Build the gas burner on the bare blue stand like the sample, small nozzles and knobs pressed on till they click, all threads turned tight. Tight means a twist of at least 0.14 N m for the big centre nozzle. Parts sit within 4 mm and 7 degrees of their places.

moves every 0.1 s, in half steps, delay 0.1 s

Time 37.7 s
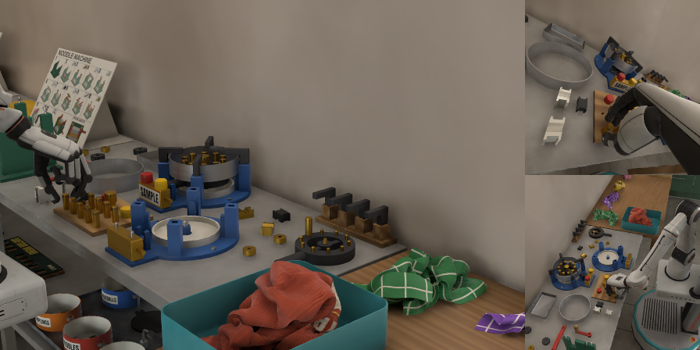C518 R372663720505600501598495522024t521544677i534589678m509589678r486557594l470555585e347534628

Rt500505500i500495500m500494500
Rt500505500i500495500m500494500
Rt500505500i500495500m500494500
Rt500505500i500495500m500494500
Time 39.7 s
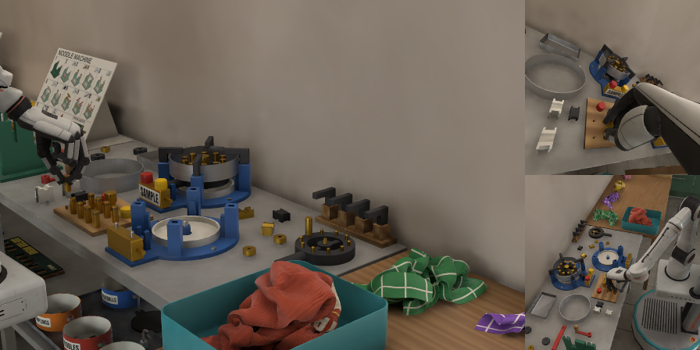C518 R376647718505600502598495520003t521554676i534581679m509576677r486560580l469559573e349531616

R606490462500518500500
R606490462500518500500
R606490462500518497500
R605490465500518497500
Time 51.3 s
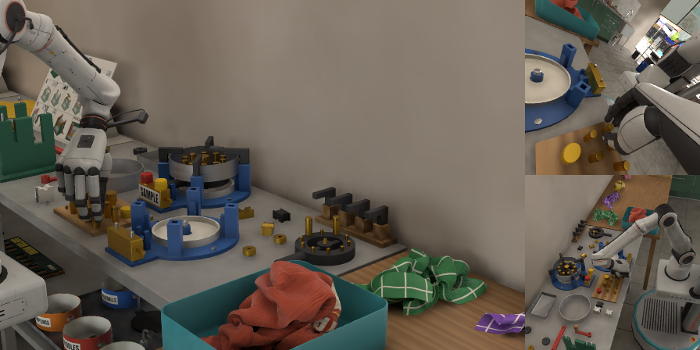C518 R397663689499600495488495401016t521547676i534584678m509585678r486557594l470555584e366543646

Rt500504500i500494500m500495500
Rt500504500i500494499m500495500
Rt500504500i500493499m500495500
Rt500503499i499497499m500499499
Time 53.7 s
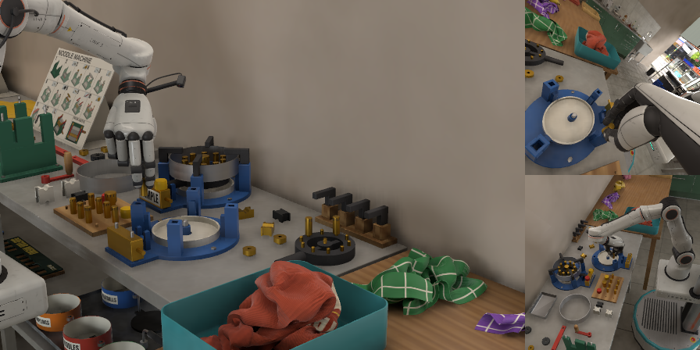C518 R434640680499600495514495401003t522553676i535577678m509578677r485561580l469559572e372539635

R607500468499476496500
R607498468499476496500
R607500468499478496500
R607498468500478497500
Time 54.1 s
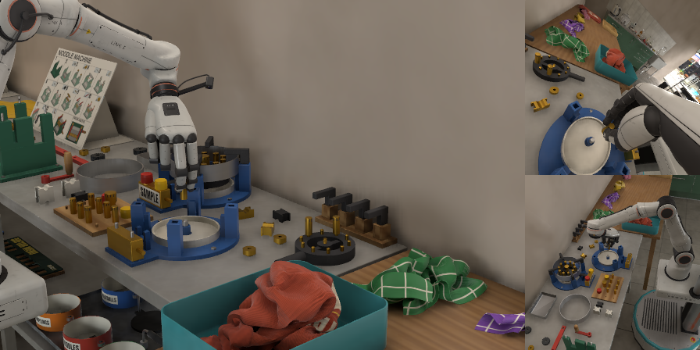C518 R457640673500600494531494405003t522553676i535577678m509578677r485561580l469559572e379541634

R605500468500476497500
R607498468499476496500
R607500468499476496500
R607502468500476497500
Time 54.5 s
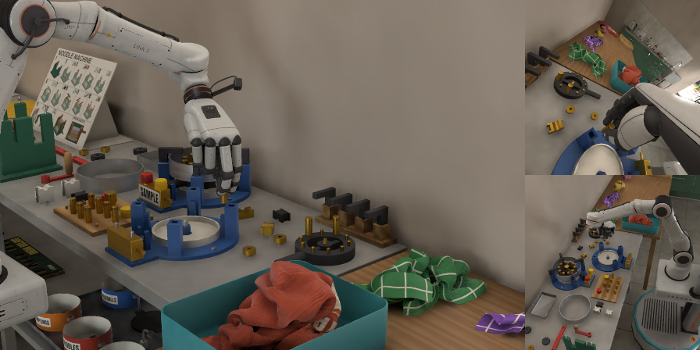C518 R480641667501600494546494411003t522553676i535577678m509578677r485561580l469559572e387544633

R606506467500478497500
R603508469499478496500
R601512470499478496500
R598516473499478496500
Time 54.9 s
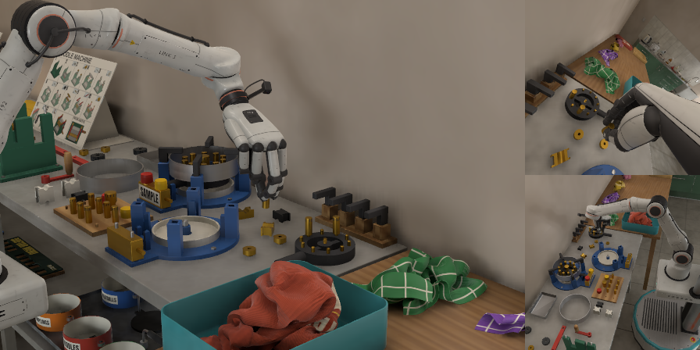C518 R503642661501600494560494420003t522553676i535577678m509578677r485561580l469559572e397550633

R568522479501484494500
R534526489502492496500
R512518496
R504508499
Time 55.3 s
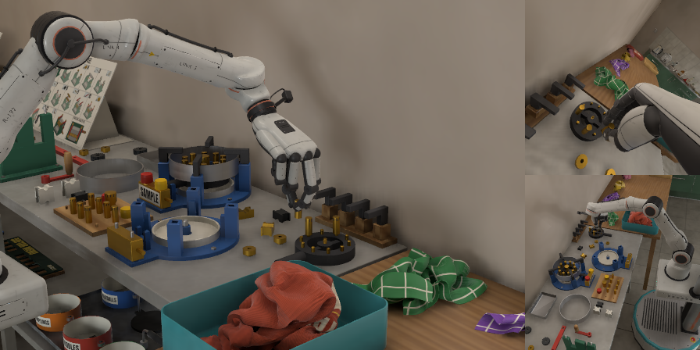C518 R515647657502600495567495426003t522553676i535577678m509578677r485561580l469559572e402553632

hold
hold
hold
hold
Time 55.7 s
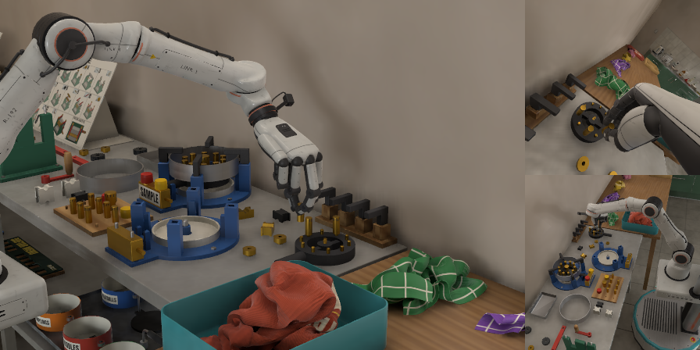C518 R516648657503600495567494426003t522553676i535577678m509578677r485561580l469559572e402553632

hold
R497498500
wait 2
R497498500
hold
R498502501
R500518503500500497500
R498534504501500494500
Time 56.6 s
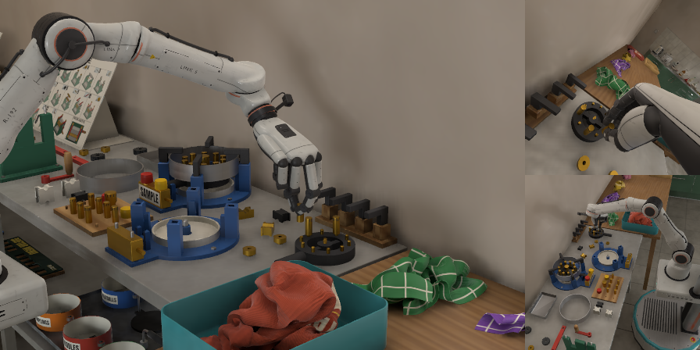C518 R516650658504600495567493426003t522553676i535577678m509578677r485561580l469559572e402554633

R497542502
R498542501
R499538498
R497528500
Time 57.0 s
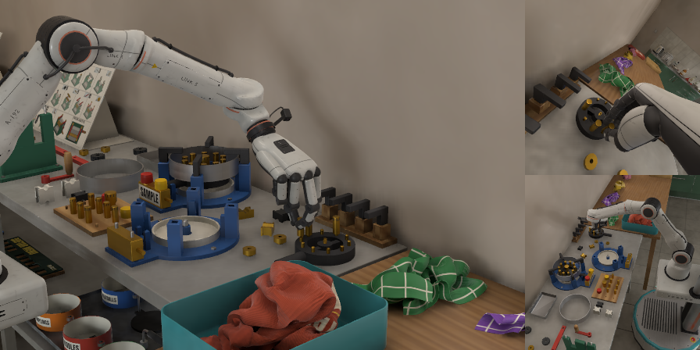C518 R516659659506600495567492426003t521553676i535576678m509578677r485561580l469559572e404556634

R497516500
hold
R497504500
R499500498
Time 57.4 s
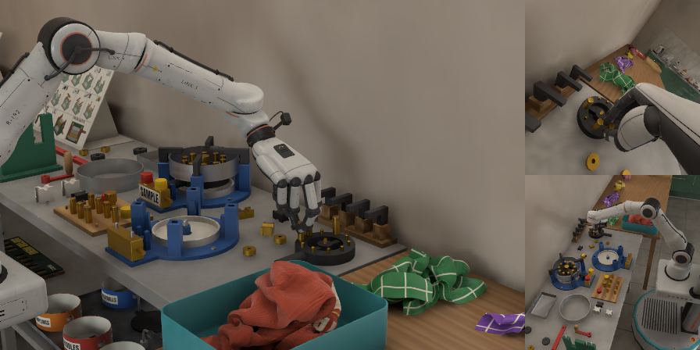C518 R516659659506600495567492426003t522553676i535576678m509578677r485561580l469559572e404556634

R499498498
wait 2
Rt501508498i498495499m500497499
Rt501500500i500499500m500499500
Rt500499500i500501500m500501500
Rt500499500i500502500m500502500
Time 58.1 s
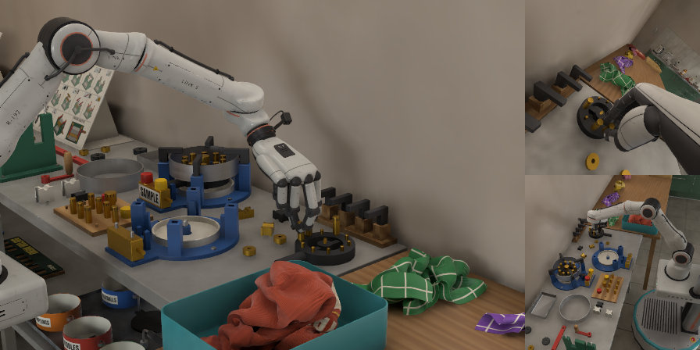C518 R516659659506600495567492426005t522551676i535577678m509579678r485561580l469559572e404556634

Rt500498500m500503500
Rt500498500i500502500m500503500
Rt500494500i500509499m500507500r500497504l501498504
Rt500496500i500510499r500498504l500498505
